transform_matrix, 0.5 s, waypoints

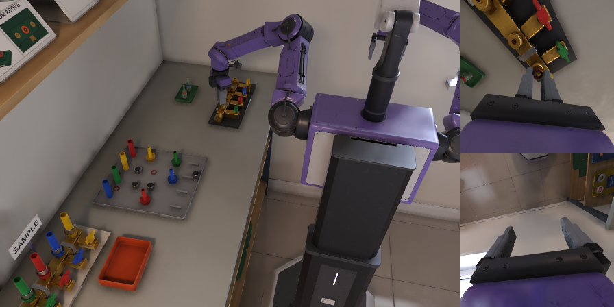R 544 -59 291, 0 0 -100, 0 100 0, 94. L 388 547 96, 0 1 -100, -75 -67 -1, 20. Base. Camera -910 156 1046, 71 19 -68, 26 -97 -1
right matrix: -1.000 0.001 0.000 0.544 0.001 1.000 0.001 -0.059 0.000 0.001 -1.000 0.291; gripper: 0.094
left matrix: 0.667 -0.745 0.004 0.388 -0.745 -0.667 0.007 0.547 -0.002 -0.008 -1.000 0.096; gripper: 0.020
base: 0.000 0.000 0.000

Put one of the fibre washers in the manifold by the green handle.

left matrix: 0.667 -0.745 0.003 0.387 -0.745 -0.667 0.007 0.546 -0.003 -0.007 -1.000 0.079; gripper: 0.018
